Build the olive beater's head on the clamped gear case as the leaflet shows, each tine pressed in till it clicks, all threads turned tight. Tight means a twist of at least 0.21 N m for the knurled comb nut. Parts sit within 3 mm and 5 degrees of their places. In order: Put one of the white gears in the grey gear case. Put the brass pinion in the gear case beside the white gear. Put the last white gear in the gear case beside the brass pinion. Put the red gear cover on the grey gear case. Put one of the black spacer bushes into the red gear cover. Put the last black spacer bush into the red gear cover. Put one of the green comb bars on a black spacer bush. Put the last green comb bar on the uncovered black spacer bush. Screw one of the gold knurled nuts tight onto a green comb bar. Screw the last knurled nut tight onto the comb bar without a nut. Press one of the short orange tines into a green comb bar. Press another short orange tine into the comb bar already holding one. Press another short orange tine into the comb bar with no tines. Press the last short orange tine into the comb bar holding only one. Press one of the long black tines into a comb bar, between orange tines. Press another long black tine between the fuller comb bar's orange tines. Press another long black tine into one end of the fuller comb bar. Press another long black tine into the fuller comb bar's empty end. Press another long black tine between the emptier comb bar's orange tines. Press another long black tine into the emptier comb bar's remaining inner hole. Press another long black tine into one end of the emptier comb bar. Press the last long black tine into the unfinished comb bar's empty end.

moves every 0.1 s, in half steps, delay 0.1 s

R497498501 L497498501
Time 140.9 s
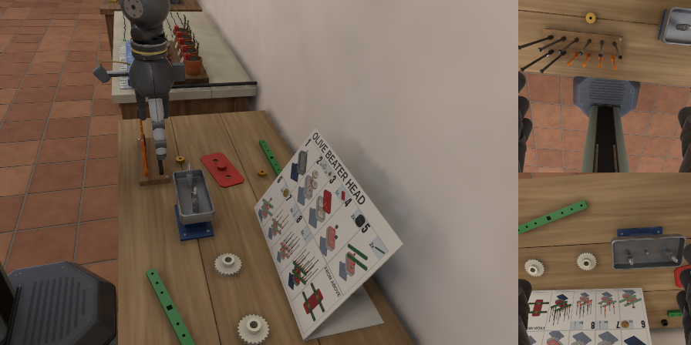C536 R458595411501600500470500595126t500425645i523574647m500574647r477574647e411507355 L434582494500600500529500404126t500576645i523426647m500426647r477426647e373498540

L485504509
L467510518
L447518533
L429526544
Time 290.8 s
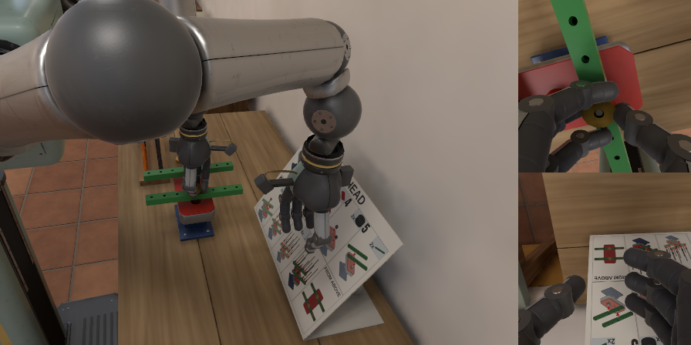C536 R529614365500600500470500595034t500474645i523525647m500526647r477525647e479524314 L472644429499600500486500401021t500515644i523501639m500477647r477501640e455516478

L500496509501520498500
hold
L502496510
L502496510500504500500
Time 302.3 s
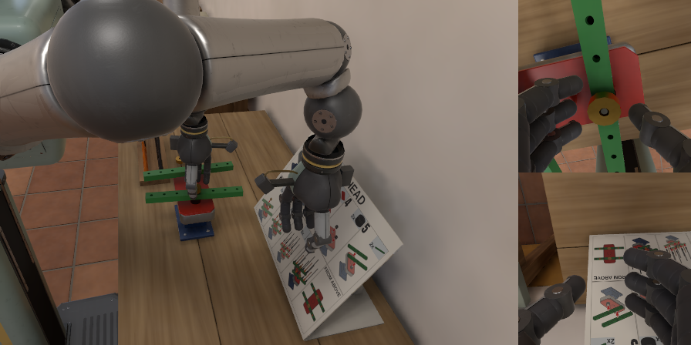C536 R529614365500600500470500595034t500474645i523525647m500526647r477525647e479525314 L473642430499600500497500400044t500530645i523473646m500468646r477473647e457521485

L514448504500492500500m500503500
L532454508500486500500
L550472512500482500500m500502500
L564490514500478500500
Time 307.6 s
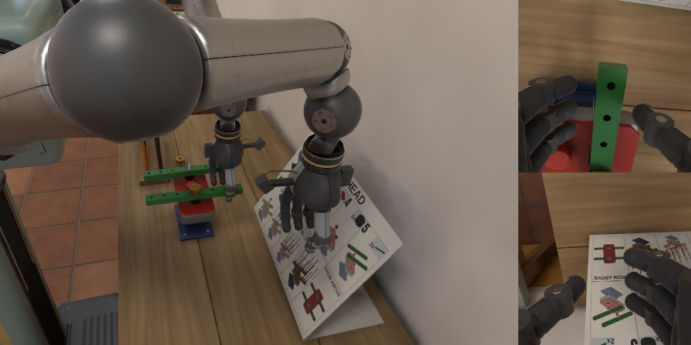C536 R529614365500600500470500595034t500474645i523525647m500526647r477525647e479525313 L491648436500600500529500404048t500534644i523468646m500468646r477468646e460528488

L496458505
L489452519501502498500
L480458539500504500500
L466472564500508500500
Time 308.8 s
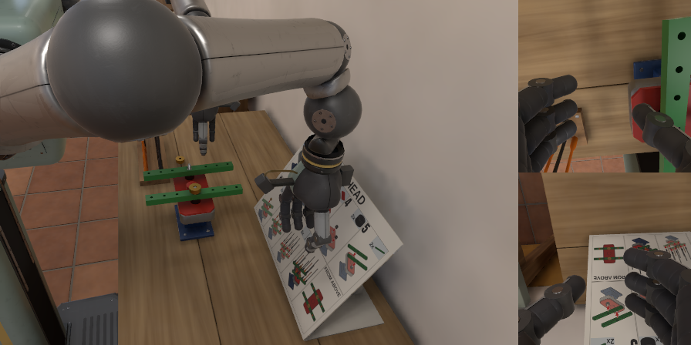C536 R529614365500600500470500595034t500474645i523525647m500526647r477525647e479525313 L472642478500600499507499400048t500534645i523468646m500468646r477468647e440526528

L461550590502516501500e443582580
L456554581502514501500e439584571
L451558577500512500500e429580564
L443560571500510500500e425570553
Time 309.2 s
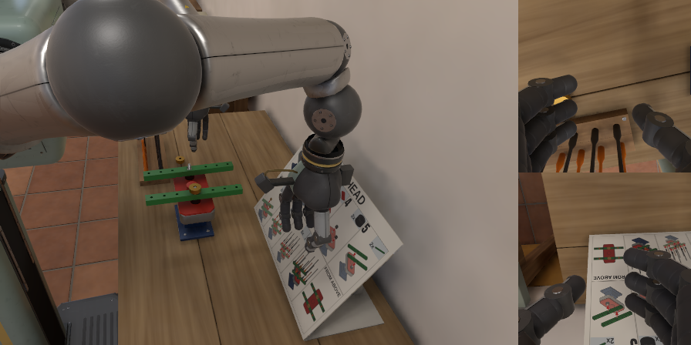C536 R529614365500600500470500595034t500474645i523525647m500526647r477525647e479525313 L463653497500600499496499400048t500534645i523468646m500468646r477468647e426543546

L438556562501508498500e423564542
L443556553
L454554538
L471548524502500501500e473540512
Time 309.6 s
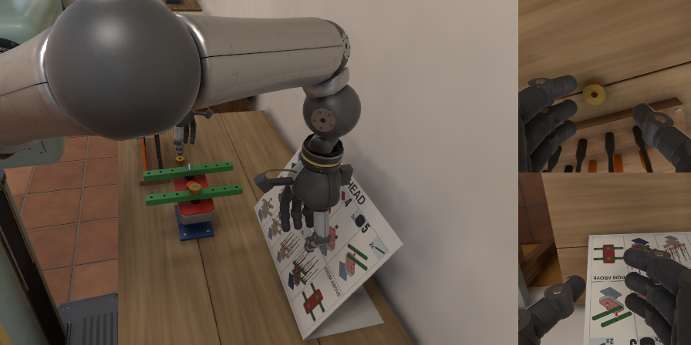C536 R529613365500600500470500595034t500474645i523525647m500526647r477525647e479525313 L451666510500600499491499400048t500534645i523468646m500468646r477468647e409557556

L483540512
L494522504
L498506499
hold
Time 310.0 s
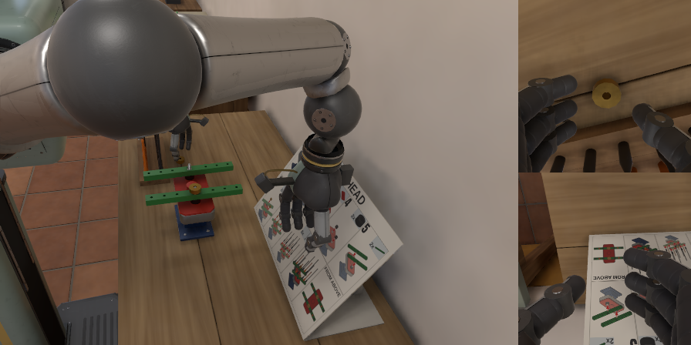C536 R529614365500600500470500595034t500474645i523525647m500526647r477525647e479525313 L449673512500600500491500400048t500534645i523468646m500468646r477468647e405563558

L498498499
hold
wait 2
L499498497
hold
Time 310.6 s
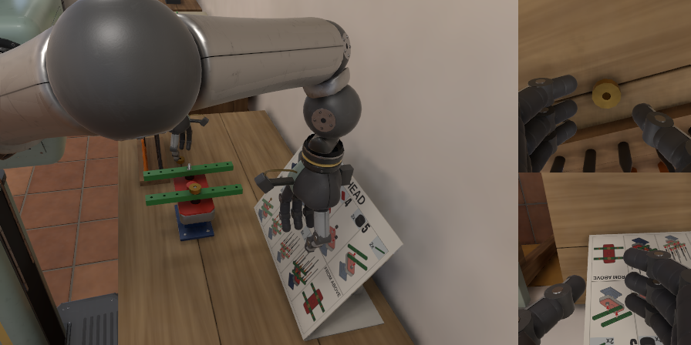C536 R529614365500600500470500595034t500474645i523525647m500526647r477525647e479525313 L449673512500600500491500400048t500534645i523468646m500468646r477468647e405563558

hold
L498500499
hold
L498506499t500497500i500502501m500502501r500504500
L501520498500502500500t500493500i500506501m500506501r500507500
L503532499t500490500i500509500m500509500r500510500
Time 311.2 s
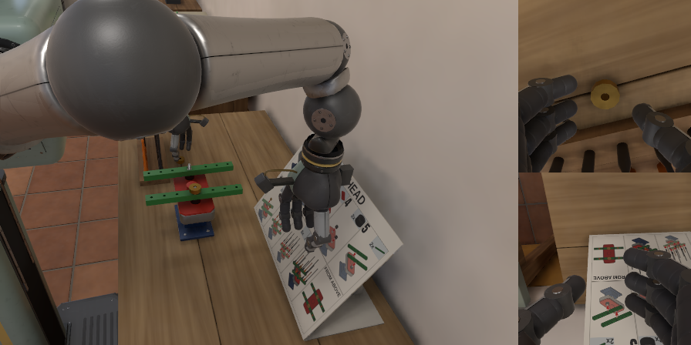C536 R529614365500600500470500595034t500474645i523525647m500526647r477525647e479525313 L449674512500600500491500400047t500533645i523468646m500468646r477468647e405563558

L500532500t500488500i500511500m500511500r500511500
L498522499t500488500i500512500m500512500r500512500
L496510498t500497499i500502499m500502499r500502499
Lt500493497i500503498m500504498r500503498
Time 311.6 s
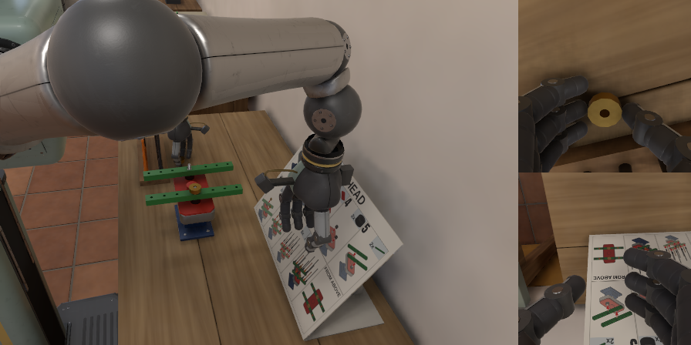C536 R529614365500600500470500595034t500474645i523525647m500526647r477525647e479525313 L449680512499600500490500400027t500523645i523479647m500478647r477480647e408566557

Lt500488495i500504498m500507497r500504498
Lt500487495i500506498m500509497r500506498
Lt500488496m500510498
L499494502i500504499m500512497r500504499
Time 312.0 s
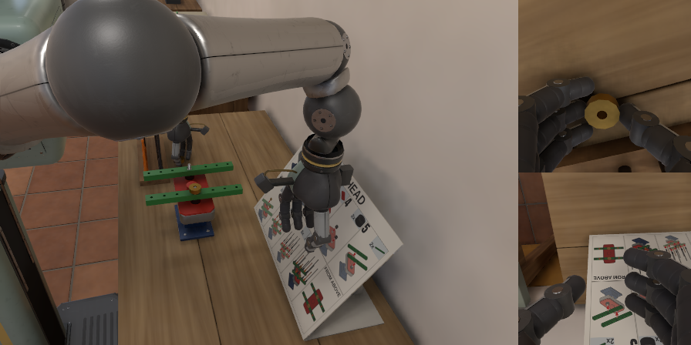C536 R529614365500600500470500595034t500474645i523525647m500526647r477525647e479525313 L449680512500600500490500400025t500520644i523483645m500477646r477484645e408567557

L500476500m500513497
L506456496501490498500t500490497i500502500m500515496
L519436493500462500500m500516496
L532426488500436500500
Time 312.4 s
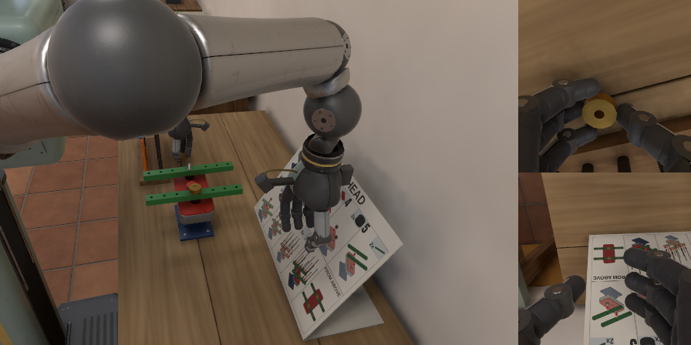C536 R529614365500600500470500595034t500474645i523525647m500526647r477525647e479525313 L450676512500600500493500400025t500518643i523487644m500475647r477488644e406564557

L538428484500420500500
L537438482500414500500t500490497i500501500m500517495r500502500e529470489
L530444478502410501500
L522448475502410501500
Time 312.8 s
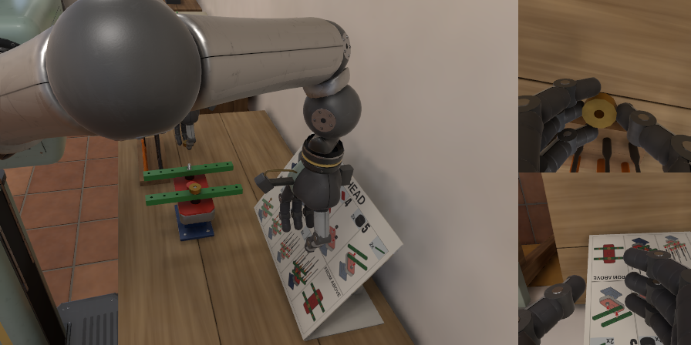C536 R529614365500600500470500595034t500474645i523525647m500526647r477525647e479525313 L458661509500600500547499412025t500518644i523488644m500476648r477488644e410559556

L515452472500410500500e529468485
L510452469501408498500e527460484
L506454468500408500500t500489496i500501500m500518495e525458483
L502456466500410500500e526462481
